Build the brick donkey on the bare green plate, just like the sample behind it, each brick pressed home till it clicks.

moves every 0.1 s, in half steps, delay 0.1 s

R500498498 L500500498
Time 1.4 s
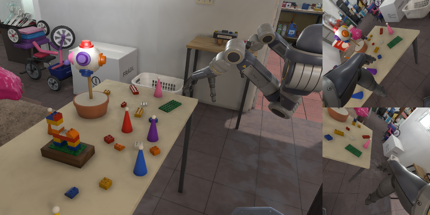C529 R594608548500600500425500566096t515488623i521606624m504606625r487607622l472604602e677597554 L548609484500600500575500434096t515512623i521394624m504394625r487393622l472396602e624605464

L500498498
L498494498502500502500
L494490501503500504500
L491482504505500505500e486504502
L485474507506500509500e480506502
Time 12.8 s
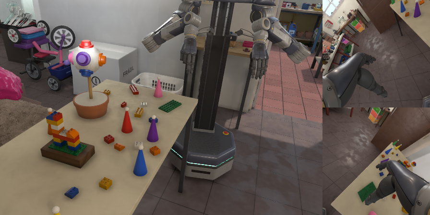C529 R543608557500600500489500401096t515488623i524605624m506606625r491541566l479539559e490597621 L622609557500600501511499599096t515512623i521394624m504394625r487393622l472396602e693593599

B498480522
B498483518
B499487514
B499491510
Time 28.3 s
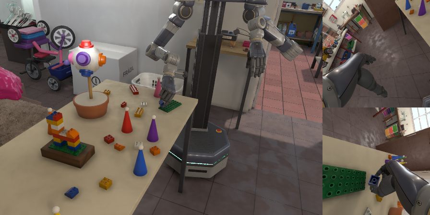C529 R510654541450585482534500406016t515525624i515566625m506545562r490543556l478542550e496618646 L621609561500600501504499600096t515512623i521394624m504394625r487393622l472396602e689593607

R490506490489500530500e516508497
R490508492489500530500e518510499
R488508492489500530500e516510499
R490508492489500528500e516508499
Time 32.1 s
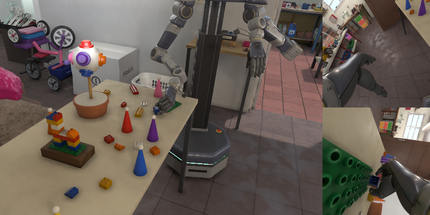C529 R504661536425560473533500406028t515517624i515576625m506543574r490541566l479539559e503622645 L621609561500600501504499600096t515512623i521394624m504394625r487393622l472396602e689593607

R494494501510500474500
R494494501511500470500
R496494501512500467500
R494494499512500467500
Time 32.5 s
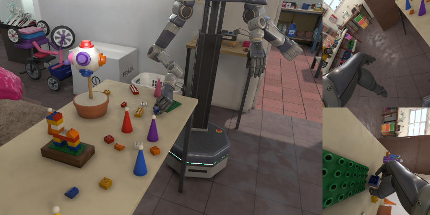C529 R504660536440577479533500406028t515517624i515576625m506543574r490540566l479538559e497619644 L621609561500600501504499600096t515512623i521394624m504394625r487393622l472396602e689593607

R496494499512500465500
R496496501512500465500
R496496501512500467500e463472484
R494496501512500467500
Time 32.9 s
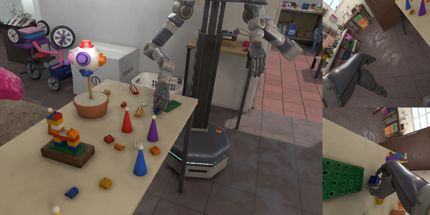C529 R504660536461591486534500406028t515517624i515576625m506543574r490540566l479538559e490613641 L621609561500600501504499600096t515512623i521394624m504394625r487393622l472396602e689593607

R494496499512500465500
R496498499512500465500
R496498501512500467500
R496498501512500467500
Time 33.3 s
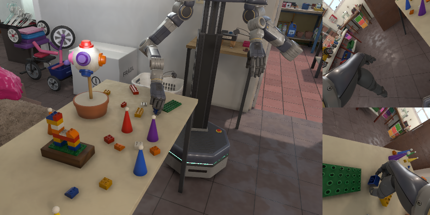C529 R503660536485599496534501406028t515517624i515576625m506543574r490540566l479538559e485609638 L621609561500600501504499600096t515512623i521394624m504394625r487393622l472396602e689593607

R496498499512500465500
R496498499510500466500
R494498499510500468500
R494500501512500467500
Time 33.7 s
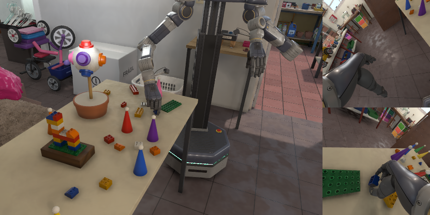C529 R503660536511599504534500406028t515517624i515576625m506543574r490540566l479538559e483606634 L621609561500600501504499600096t515512623i521394624m504394625r487393622l472396602e689593607

R496500501512500465500e499486472
R496500499512500465500
R496500499512500467500
R496500501510500468500
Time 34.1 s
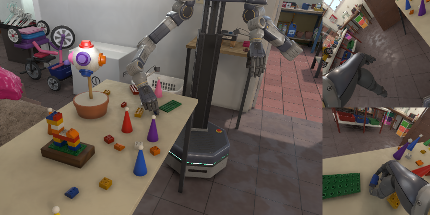C529 R503660535536592514534501406028t515517624i515576625m506543574r490540566l479538559e484604628 L621609561500600501504499600096t515512623i521394624m504394625r487393622l472396602e689593607

R496500501511500470500
R496502501509500472500
R498500498508500476500
R498500500507500481500
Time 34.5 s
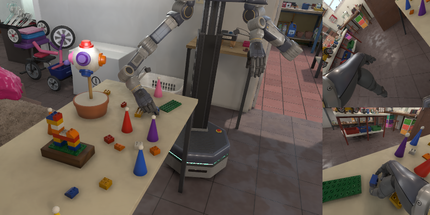C529 R502660535555581520534500406028t515517624i515576625m506543574r490540566l479538559e486601619 L621609561500600501504499600096t515512623i521394624m504394625r487393622l472396602e689593607

R498500502506500487500
R500500502504500491500
hold
R500498502
